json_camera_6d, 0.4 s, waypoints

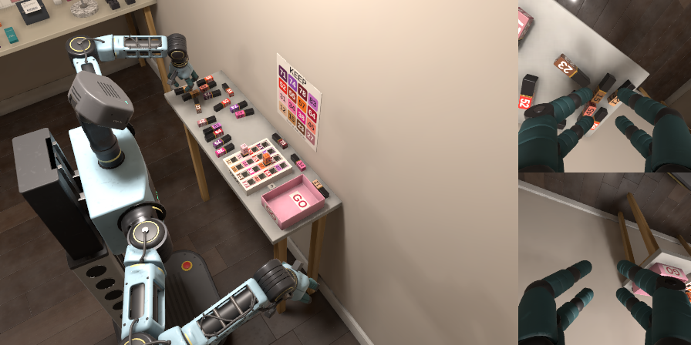R 101 278 1106, 32 25 92, -80 -45 40, 27, tips 19 -22 131, 19 21 131, -19 21 131, -19 -21 131. L -292 -349 1707, -5 37 93, -91 -39 10, 26, tips 19 21 131, 19 -21 132, -19 -21 131, -19 21 131. Base. Camera 1228, -4 -62 -78
{"right": {"position": [0.101, 0.278, 1.106], "rotation": [-0.512, 0.857, -0.058, -0.799, -0.451, 0.399], "gripper": 0.027, "thumb": [0.019, -0.022, 0.131], "index": [0.019, 0.021, 0.131], "middle": [-0.019, 0.021, 0.131], "ring": [-0.019, -0.021, 0.131]}, "left": {"position": [-0.292, -0.349, 1.707], "rotation": [-0.400, 0.844, -0.356, -0.915, -0.390, 0.103], "gripper": 0.026, "thumb": [0.019, 0.021, 0.131], "index": [0.019, -0.021, 0.132], "middle": [-0.019, -0.021, 0.131], "ring": [-0.019, 0.021, 0.131]}, "base": [0.000, 0.000, 0.000]}

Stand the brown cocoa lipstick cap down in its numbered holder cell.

{"right": {"position": [0.101, 0.278, 1.106], "rotation": [-0.513, 0.856, -0.058, -0.798, -0.451, 0.399], "gripper": 0.027, "thumb": [0.019, -0.022, 0.131], "index": [0.019, 0.021, 0.131], "middle": [-0.019, 0.021, 0.131], "ring": [-0.019, -0.021, 0.131]}, "left": {"position": [-0.280, -0.325, 1.715], "rotation": [0.028, 0.975, -0.221, -0.991, -0.001, -0.134], "gripper": 0.026, "thumb": [0.019, 0.021, 0.131], "index": [0.019, -0.021, 0.132], "middle": [-0.019, -0.020, 0.131], "ring": [-0.019, 0.020, 0.131]}, "base": [0.000, 0.000, 0.000]}
